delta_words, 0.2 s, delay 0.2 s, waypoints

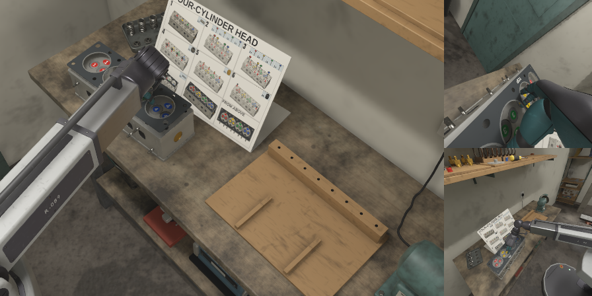R -244 1145 1011, 13 97 19, -84 0 55, 93, tips 16 -13 121, 22 109 117, 4 84 124, -8 27 71, -18 29 63. Base. Camera 1274, 0 81 58, 100 0 0

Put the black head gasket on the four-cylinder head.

R up 2 tipnear 1 tipright 1 close 12t497507501i500500500m501487498r500500498l501501501 B500500500
